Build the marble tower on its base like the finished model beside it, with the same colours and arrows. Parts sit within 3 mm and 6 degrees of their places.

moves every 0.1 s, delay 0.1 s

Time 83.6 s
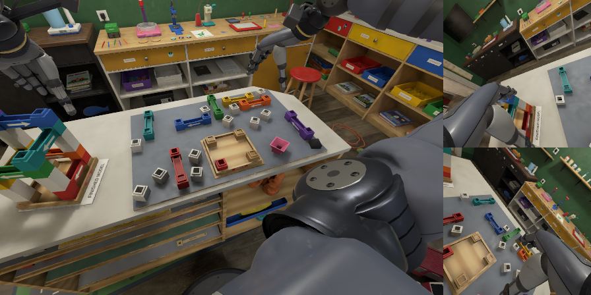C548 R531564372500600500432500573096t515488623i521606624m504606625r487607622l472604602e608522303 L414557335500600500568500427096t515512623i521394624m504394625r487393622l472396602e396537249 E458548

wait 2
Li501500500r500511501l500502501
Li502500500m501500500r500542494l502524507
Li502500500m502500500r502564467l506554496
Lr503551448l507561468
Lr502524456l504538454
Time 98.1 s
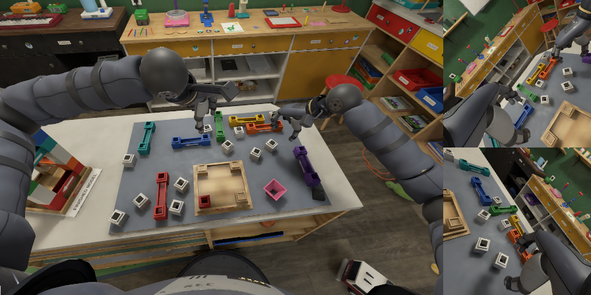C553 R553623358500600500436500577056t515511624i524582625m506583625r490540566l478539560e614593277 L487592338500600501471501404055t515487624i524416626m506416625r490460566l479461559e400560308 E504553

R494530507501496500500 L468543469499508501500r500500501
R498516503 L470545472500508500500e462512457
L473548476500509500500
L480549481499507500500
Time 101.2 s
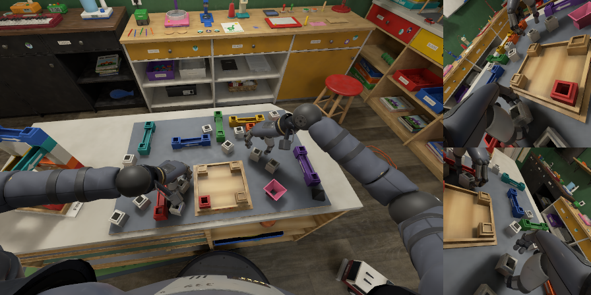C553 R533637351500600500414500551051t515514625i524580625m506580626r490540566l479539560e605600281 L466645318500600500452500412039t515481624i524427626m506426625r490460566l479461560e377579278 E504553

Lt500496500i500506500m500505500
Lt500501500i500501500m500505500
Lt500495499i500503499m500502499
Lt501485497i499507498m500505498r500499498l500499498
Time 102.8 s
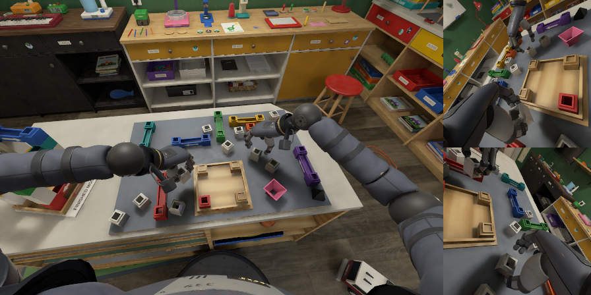C553 R533637351500600500414500551051t515514625i524580625m506580626r490540566l479539560e605600281 L470630321500600500435500424031t515478624i523433625m507432625r490459557l479460552e376572281 E504553

L519494516500532500500e511488521
L519497516500532499500r499499499l500499499e516489524
L518499515500529499500
L516503513500526499500
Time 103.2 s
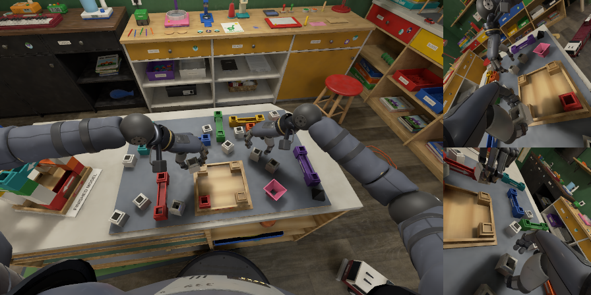C553 R533637351500600500414500551051t515514625i524580625m506580626r490540566l479539560e605600281 L478627328500600499408500462031t515478624i523433625m507432625r490458557l478458551e381567290 E504553

L512510509500519500500
L509514506500511500500
L504510503500505500500
hold
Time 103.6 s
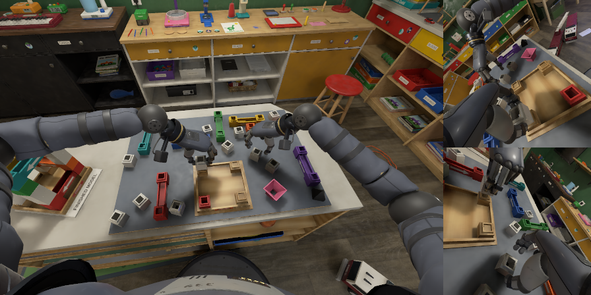C553 R533637351500600500414500551051t515514625i524580625m506580626r490540566l479539560e605600281 L483631332500600499401500486031t515478624i523433625m507432625r490458556l478458551e388569297 E504553

hold
L500500499
R500502500t500505500i500496500m500495500 L500501500
R500512500i500495500 L500505500
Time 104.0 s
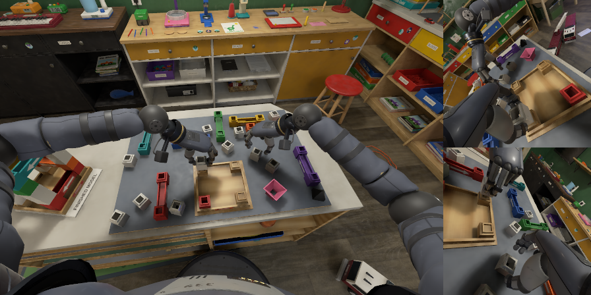C553 R533637351500600500414500551051t515514625i524579625m506580626r490540566l479539560e605600281 L483632332500600499401500486031t515478624i523433625m507432625r490458556l478458551e389569298 E504553

R499521499t500505500i500495500m500495500 L500508499501499499500
R499520499t500505500i500495500m500495500 L500509499
R500514500t500504500i500495500m500495500 L499509500
Rt500504500i500495500m500495500 L499508500
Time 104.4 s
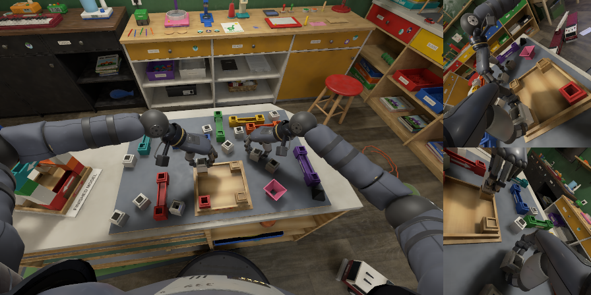C553 R533644351500600500414500551038t515520625i524573625m506573626r490540566l479539560e604602279 L483635332501600500401501485031t515478624i523433625m507432625r490458556l478458551e389571297 E504553

R500502500t500504500i500495500m500494500 L500507500
Rt499500500i500498500m500497500
Rt500510498i500496499m500496498r500500499l500500499
Rt501520495i499493498m500493497r500500497l500500497
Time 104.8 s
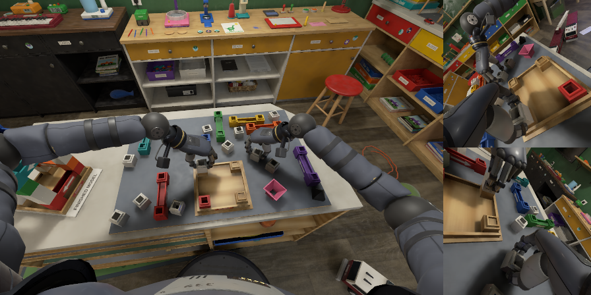C553 R533645351500600500414500551034t515521625i524569626m506569626r490540566l479539560e604603279 L483637333501600500401501485030t515478624i523433625m507432625r490458556l478458551e389572297 E504553

Rt503527492i499489497m500490496l501500497
Rt503525493m500489496r500500497
Rt502525493i499488497m500487496r500500497l501501498
Rl501500498
Rr500500497l500500498
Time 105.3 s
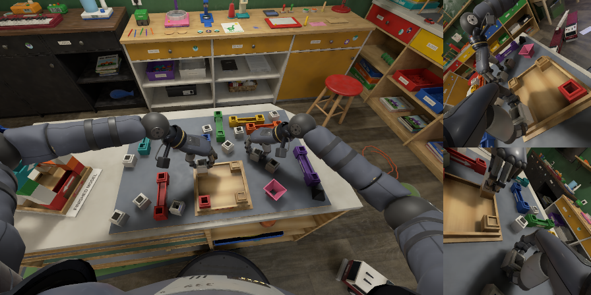C553 R533645351500600500414500551030t515523624i524569625m507569625r490540562l479539556e604603279 L483637333501600500401501485030t515478624i523433625m507432625r490458556l478458551e389572297 E504553

Rt503525493i498488497r500500497l500500498 Lt502481496i499510498m499508498r500499500
Lt501494499i500503499m500503499
R500497500r500501498l500501498 Lt500501500i500499500m500499500r500501500
R500483500 L500501500t500502500i500498500m500498500r500501500
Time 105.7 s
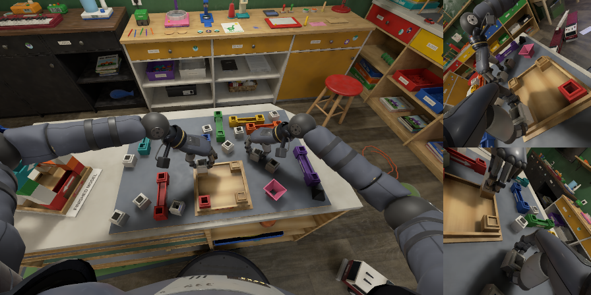C553 R533645351500600500414500551030t515523624i524569625m507569625r490540559l479540553e604603279 L483637333501600500401501485031t515478624i524433626m506432625r490457556l478458551e389572297 E504553

R497467498500498501500 L500500499t500503500i500497500m500497500
R488462492500490500500r500501499l500501499 L500499499t500504500i500496500m500496500
R478466485500482500500 L500497500t500506500i500491500m500492500r500500503l500502503
R472477481500475500500 L500489500t500503500r500501504l500501503
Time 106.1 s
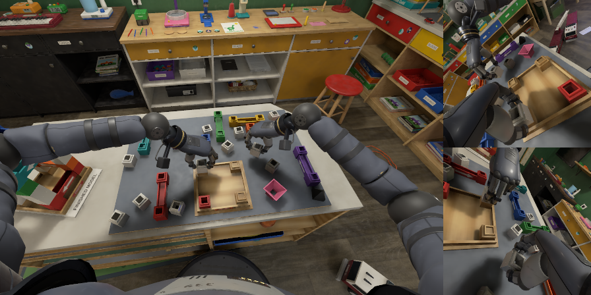C553 R531634349500600500411500545030t516523624i524569625m507569626r490541557l478541552e604599282 L483637332501600500401501485038t515482624i524429625m506428625r490458556l478458551e389572297 E504553

R470489480500471500500r499501499l500501499 L499480500500499500500i500495500r500501508l501502505
R471497481500472500500 L497473499500494500500l501501502
R474502482500475500500 L494470497501487501500l500500502
R480510486499482500500 L491478495503478502500r500500502l500500502
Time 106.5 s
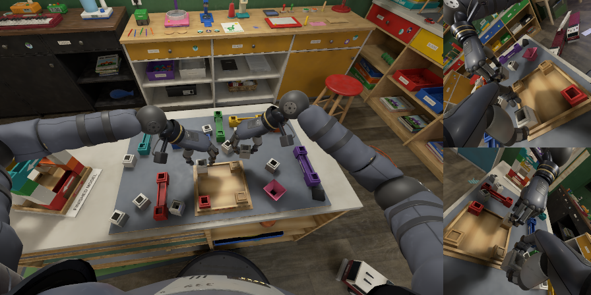C553 R518627341500600501400500506030t516523624i524569625m507569626r490542556l478542551e598597289 L483629332501600500402501481048t515485624i524422626m506422625r490460564l478460556e387569296 E504553

R487515491499490500500 L490488494503471502500
R494511495 L489494494503468501500r500500501
R499504499 L489497494503468502500l500500502
L489499495503467503500e503506502
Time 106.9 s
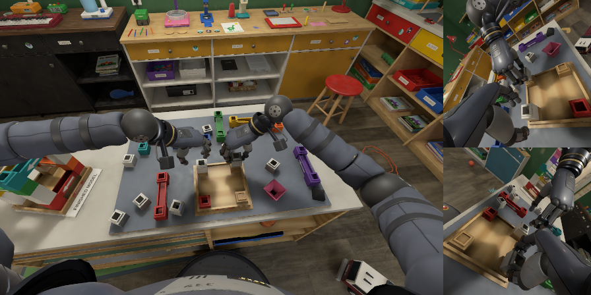C553 R512632336500600500401500488030t516523624i524569625m507569626r490542556l478542551e593599291 L478622330497600504417500444048t515485624i524422626m506422625r490460565l478460557e382567291 E504553

L490500495503467503500
L490501495503467503500l501501501
R500500500 L489502495502467504500
L489503495501468504500
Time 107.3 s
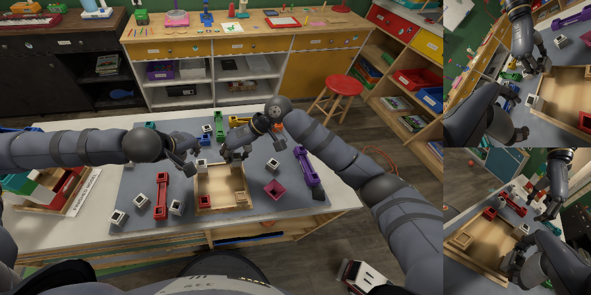C553 R512632336500600500401500488030t516523624i524569625m507569626r490542556l478542551e593599291 L473622328491599506454501411048t515485624i524422626m506422625r490459566l478460559e385571293 E504553

L489504496500468504500e525511518
L489504495499467505500
L489504496499467505500
L490505496498468505500e526498520
